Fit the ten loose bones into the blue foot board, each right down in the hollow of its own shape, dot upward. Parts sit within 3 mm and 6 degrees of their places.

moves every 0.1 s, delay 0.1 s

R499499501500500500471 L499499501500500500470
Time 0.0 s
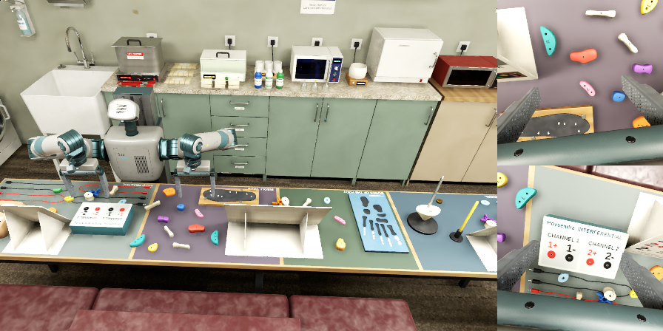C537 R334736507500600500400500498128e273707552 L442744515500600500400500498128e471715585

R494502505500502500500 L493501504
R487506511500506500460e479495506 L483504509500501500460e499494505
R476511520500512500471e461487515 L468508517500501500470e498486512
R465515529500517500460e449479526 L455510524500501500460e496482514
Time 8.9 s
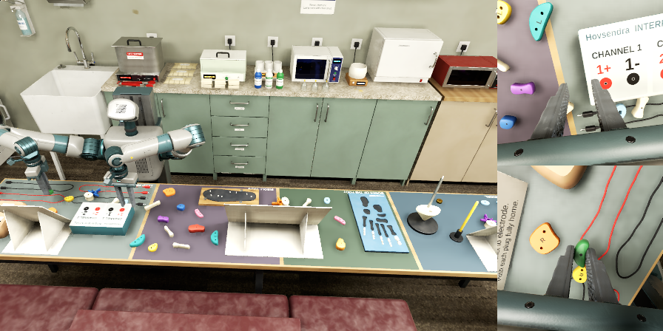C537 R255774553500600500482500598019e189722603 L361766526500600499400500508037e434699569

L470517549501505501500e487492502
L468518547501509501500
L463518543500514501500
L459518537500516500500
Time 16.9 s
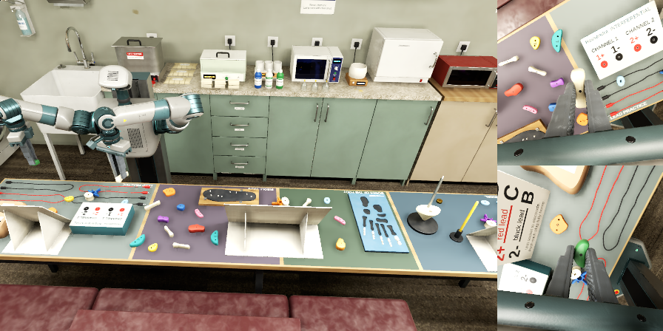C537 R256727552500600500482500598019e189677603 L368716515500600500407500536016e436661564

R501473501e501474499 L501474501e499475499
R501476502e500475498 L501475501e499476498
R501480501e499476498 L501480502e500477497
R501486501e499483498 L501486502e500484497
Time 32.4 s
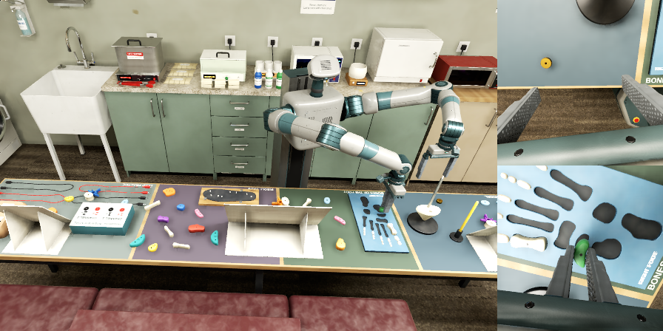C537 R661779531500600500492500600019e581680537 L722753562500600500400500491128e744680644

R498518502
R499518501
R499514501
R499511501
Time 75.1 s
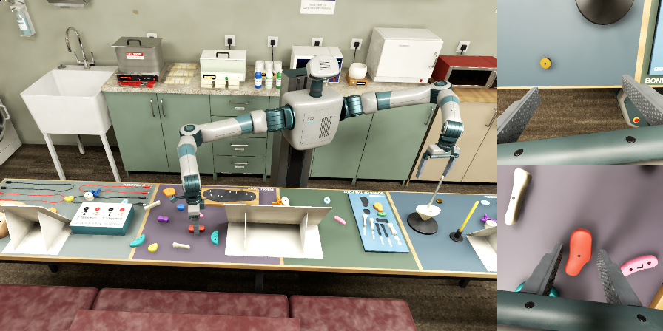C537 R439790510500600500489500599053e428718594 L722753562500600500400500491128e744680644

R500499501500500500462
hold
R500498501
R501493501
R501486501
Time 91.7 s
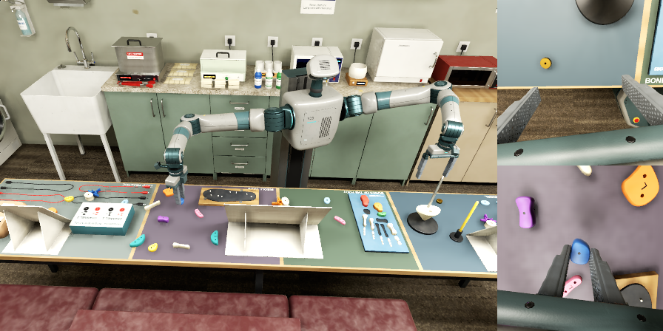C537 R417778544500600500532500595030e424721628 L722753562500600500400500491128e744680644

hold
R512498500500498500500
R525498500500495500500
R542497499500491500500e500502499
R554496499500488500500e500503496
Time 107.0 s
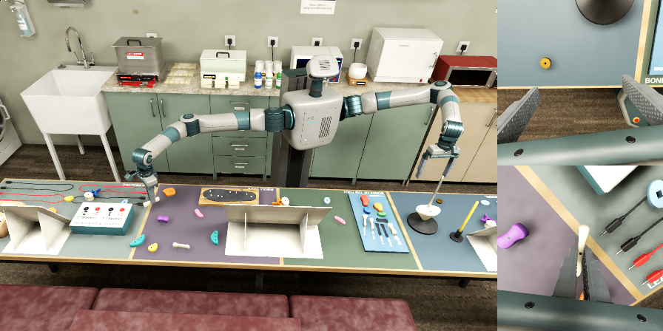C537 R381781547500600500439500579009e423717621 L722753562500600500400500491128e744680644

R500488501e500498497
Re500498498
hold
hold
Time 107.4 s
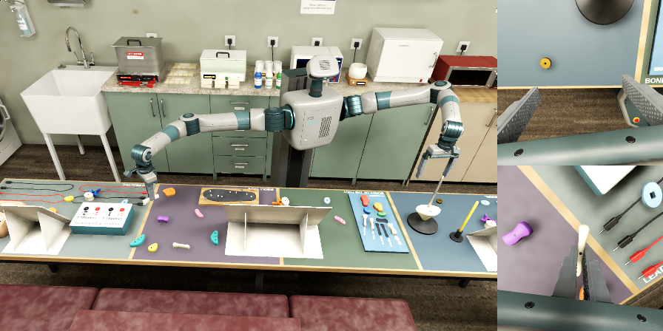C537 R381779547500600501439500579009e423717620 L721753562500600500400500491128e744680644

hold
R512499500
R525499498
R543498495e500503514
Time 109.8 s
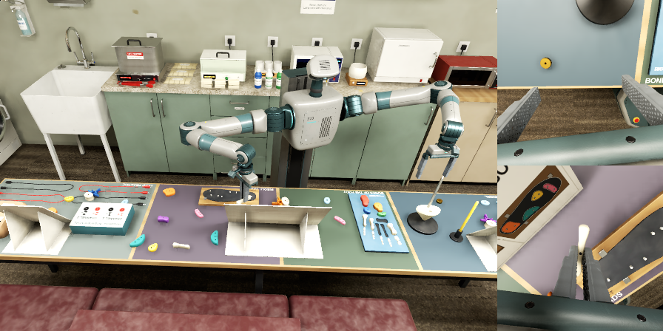C537 R500772538499600500439499579009e431712587 L722753562500600500400500491128e744680644

R569497493500501499500
R569497493499508499500e537487434
R569498493499516499500
R568498492500524499500
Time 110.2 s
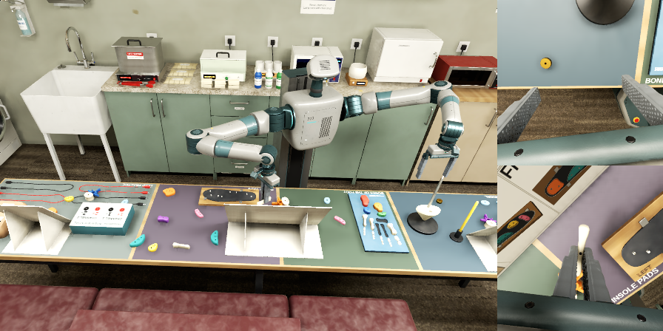C537 R521772536499600500443499582009e440709569 L722753562500600500400500491128e744680644

R568499491500529499500
R568499490500531499500
R568500490499532499500e561490447
R568500489499532499500e563490452
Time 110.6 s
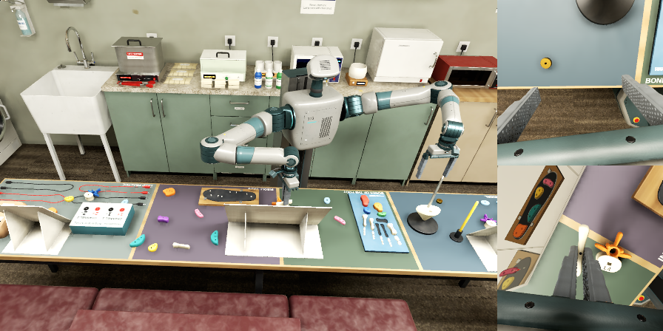C537 R544771533499600500474499596009e458705547 L722753562500600500400500491128e744680644

R567500489499532499500e565492457
R567500488500532499500e565494462
R567501487500532499500e565495467
R567501486499532499500
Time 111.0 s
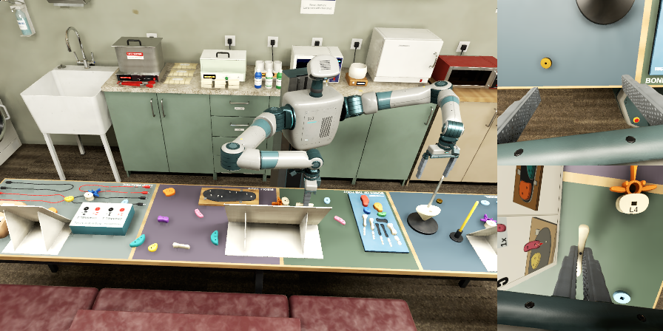C537 R571772529500600501517499599009e486701529 L722753562500600500400500491128e744680644

R566501485499532499500
R566501484499532499500
R566502483499532499500
R565503482499531500500
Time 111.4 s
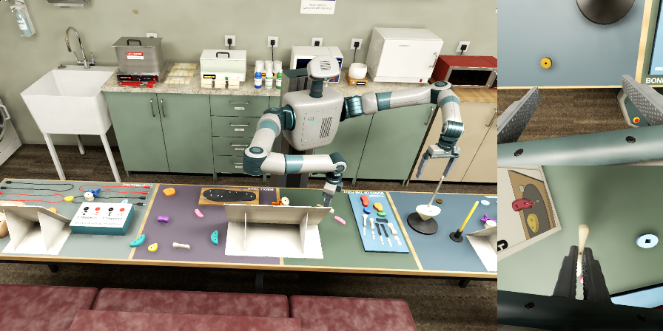C537 R594773523500600501553500585009e510701521 L722753562500600500400500491128e744680644

R565504482499531500500
R565504481499532499500
R565504480499532499500e566503498
R564504479499532499500e564501502
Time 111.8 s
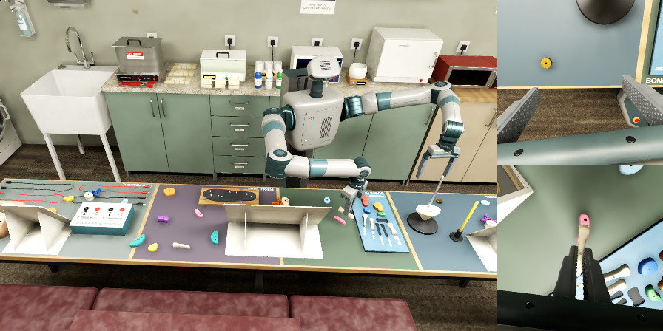C537 R618774517499600501580500559009e533701519 L722754562500600500400500491128e744680644

R563505479499532499500
R563506479498532499500
R562506479498531499500
R557506482498528499500
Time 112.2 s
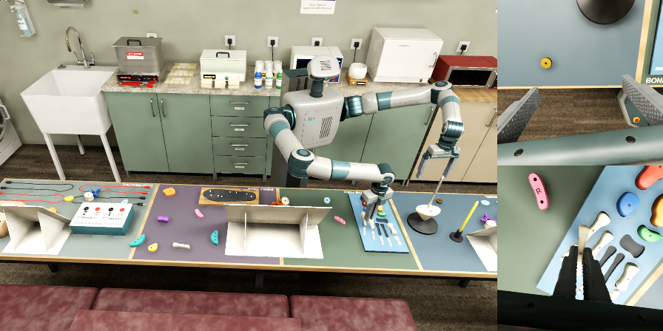C537 R638776511500600501596500530009e550702521 L722754562500600500400500491128e744680644

R548506485499524499500
R534504490499518499500
R521502493499512499500
R510500496
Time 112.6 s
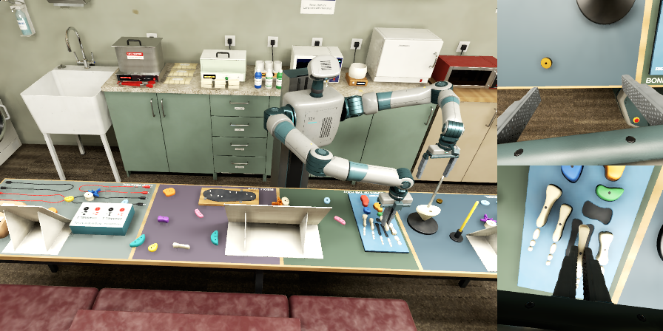C537 R655778506500600501600500501009e572705527 L722754562500600500400500491128e744680644

hold
hold
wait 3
R497499501
hold
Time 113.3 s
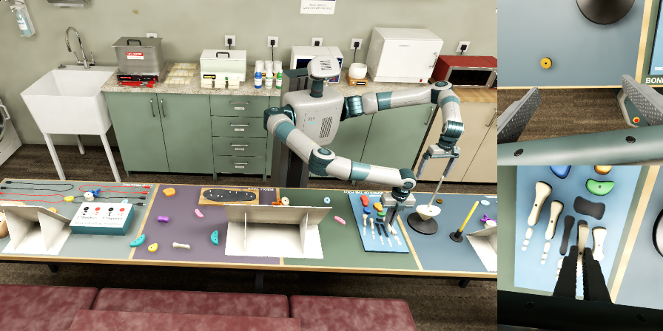C537 R656779506500600500600500499009e573705528 L722753562500600500400500491128e744680644

hold
hold
hold
R498506501
R498514501
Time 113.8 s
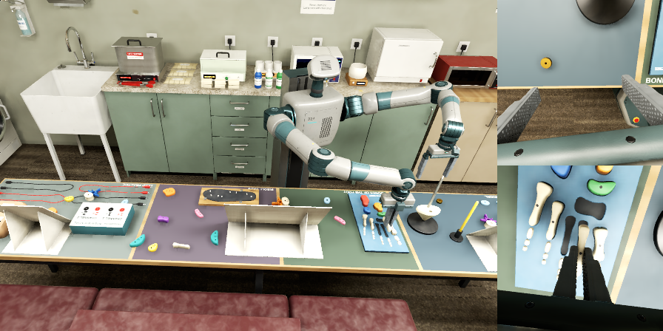C537 R656779506500600500600500499009e573705527 L722754562500600500400500491128e744680644

R498520500
R499520500
R499516500
R499511501
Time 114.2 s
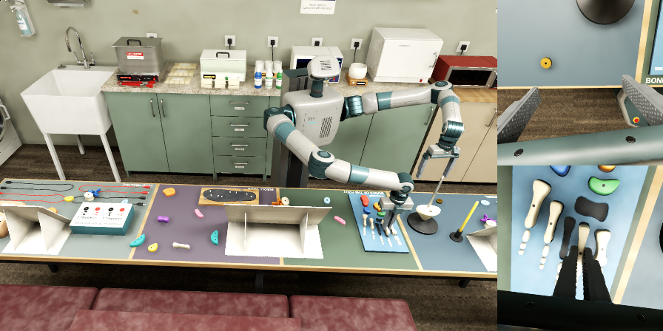C537 R655785506500600500600500499009e573709527 L722754562500600500400500491128e744680644

R499507501
R499504501
hold
hold
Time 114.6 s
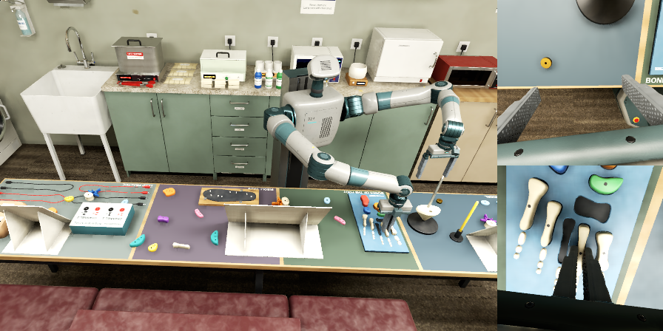C537 R656788506500600500600500499009e573711527 L722753562500600500400500491128e744680644

hold
R498499501500500500514
R498499501500500500505
hold
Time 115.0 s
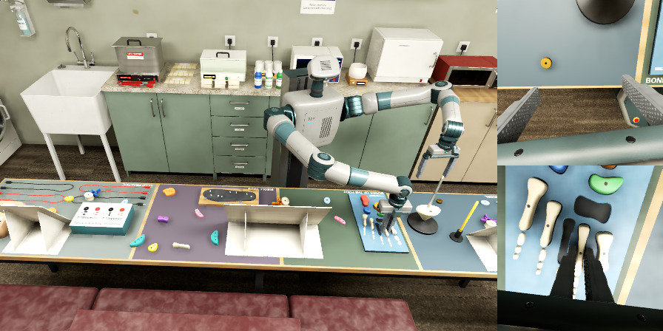C537 R655788506500600500600500499022e573711527 L722754562500600500400500491128e744680644

R499495501
R499489501
R499482500
R497475501500500500505
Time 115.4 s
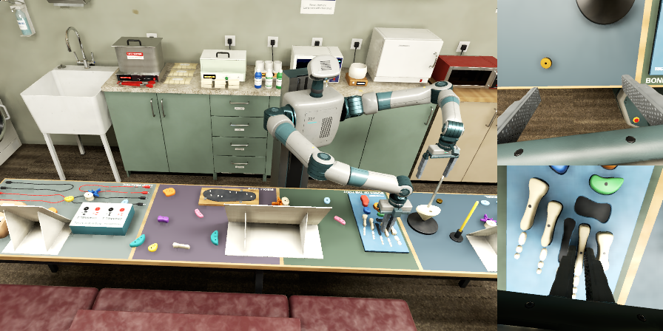C537 R655786506500600500600500499014e573709527 L722754562500600500400500491128e744680644

R490468502500497500500
R480462503500495500506
R463461505500492500500
R450464509500490500505
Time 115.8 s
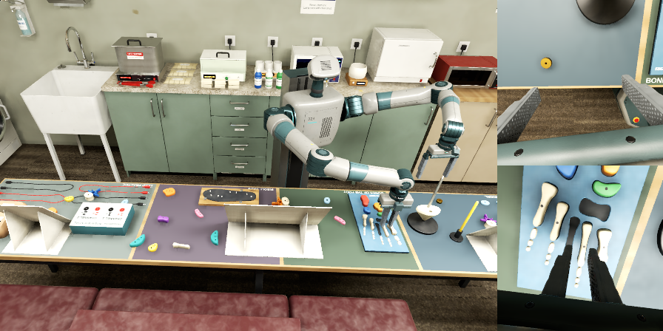C537 R652776506500600500600500503025e566702525 L722754562500600500400500491128e744680644

R439470512500489500500
R435475515500489500500
R433480517501490501500
R433483518501490501500
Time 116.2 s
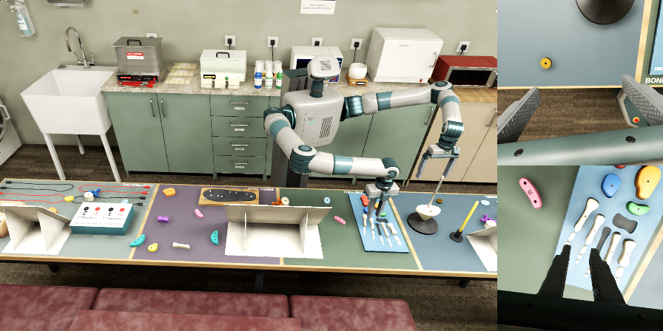C537 R632766510501600499599499516030e543695521 L722753562500600500400500491128e744680644

R433486519501489501500
R432487519501489501500
R432488519501489501500
R432490520501489501500e436496509
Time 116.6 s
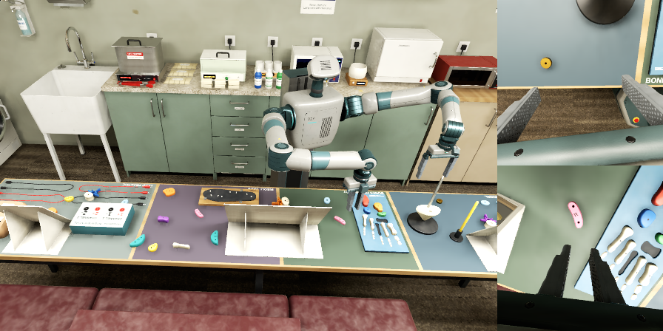C537 R609761516501600499596500528030e520693521 L722753562500600500400500491128e744680644

R432492520501489501500e435496513
R431492520501489501500e436499516
R431493519501489501500e436504519
R431494519501490501500e435505523
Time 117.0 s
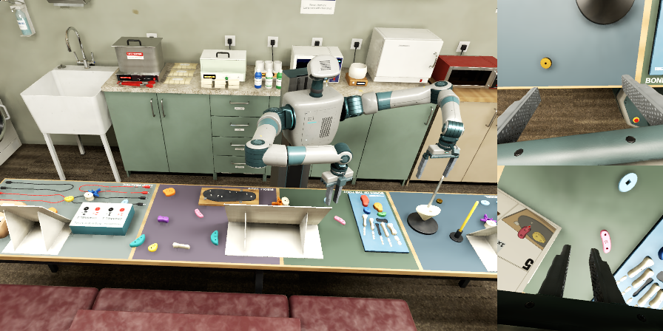C537 R588758521501600499592500539030e503692524 L722754562500600500400500491128e744680644

R431495518501490501500
R431496518501490501500
R431497517501489501500
R431498516501489501500
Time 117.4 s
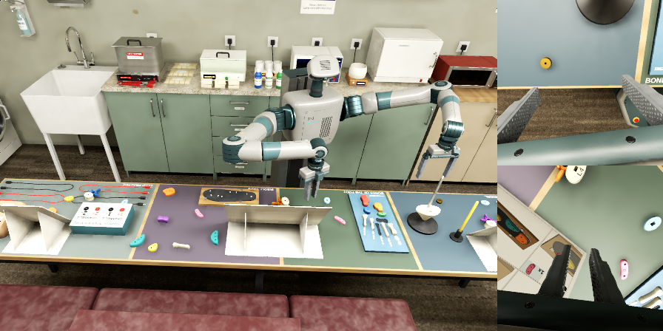C537 R565756527500600499586500550030e480694533 L722753562500600500400500491128e744680644

R430498514501489501500
R430499513501489500500
R430500511501489500500
R430501509501489501500
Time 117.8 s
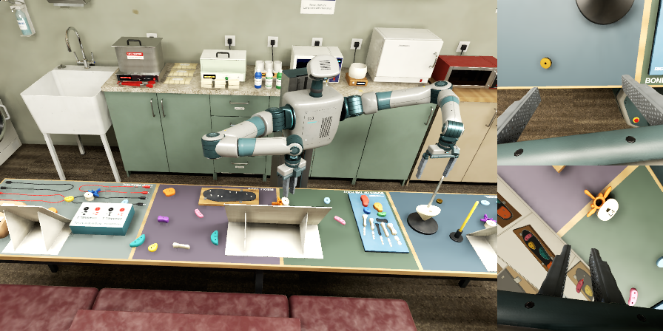C537 R541756531501600499579500561030e458699548 L722753562500600500400500491128e744680644

R430501507500490501500
R430502504500490501500
R430502502500490501500
R430503499500489501500
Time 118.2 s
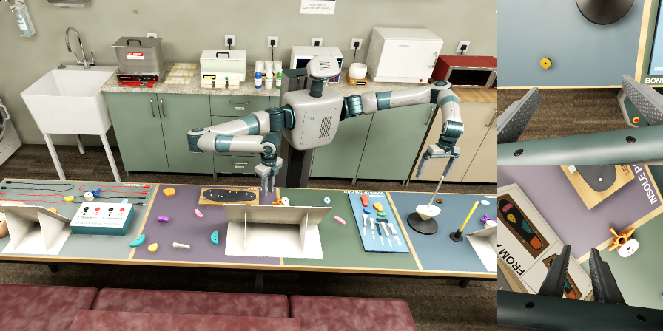C537 R514756533501600500569500572030e437707573 L722753562500600500400500491128e744680644

R431504496500489501500
R431506492500489501500
R432506489500489501500
R432507485500490501500e490511530 Le500501498
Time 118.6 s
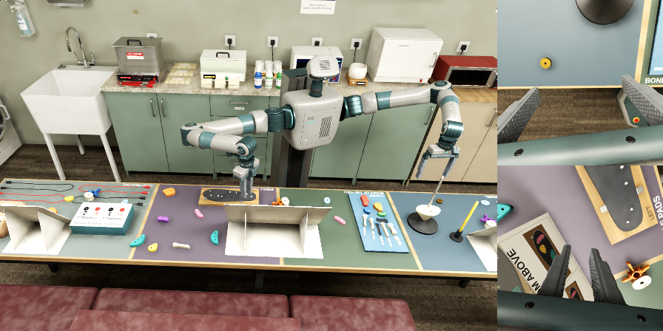C537 R493758532501600500561499580030e431710587 L722753562500600500400500491128e744680644

R434508481499490501500
R436509476499489501500
R437511473499489501500
R439512469499489501500
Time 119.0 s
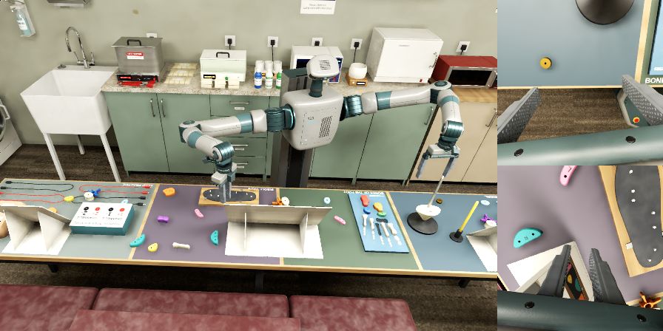C537 R467761524501600501548499588030e427714597 L722753562500600500400500491128e744680644

R442513465499490501500
R444514461499489502500
R448515457499489502500
R451517454499489502500
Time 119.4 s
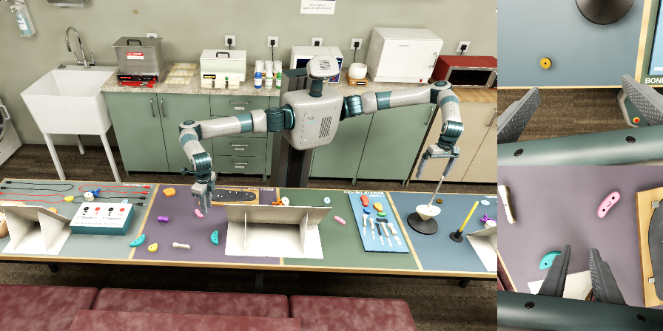C537 R447766512501600501537499593030e429712592 L722753562500600500400500491128e744680644

R455519451499490501500
R459521450499490501500
R467521453499490502500
R475520459498492502500
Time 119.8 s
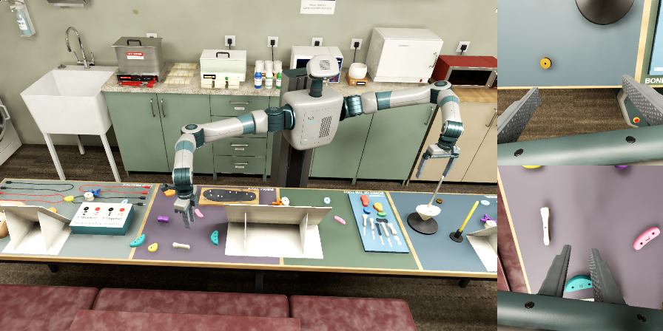C537 R433772497502600501526498596030e433711582 L722753562500600500400500491128e744680644

R485516469498494502500
R492511479
R497506489499498501500
R500502495499499501500
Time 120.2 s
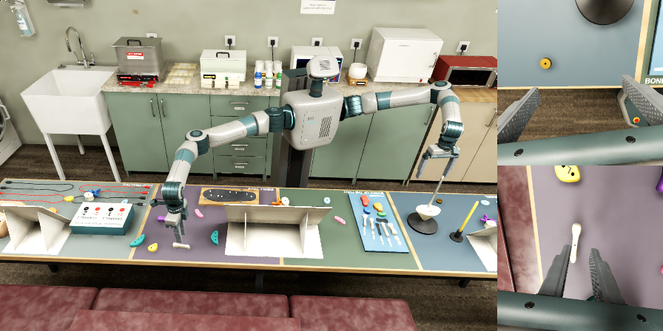C537 R426779485501600501518499598030e440711569 L722753562500600500400500491128e744680644

hold
hold
hold
hold
